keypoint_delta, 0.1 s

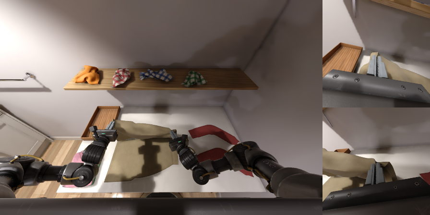R 73 652 356, -33 31 89, 94 2 34, 2. L -298 557 365, 0 28 96, 100 0 0, 4. Base. Head 0 48. Camera 1609, 0 74 67, 100 0 0

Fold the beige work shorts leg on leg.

R505512490495479503486478501 L499509478495480506504480506 B500500500 E501500
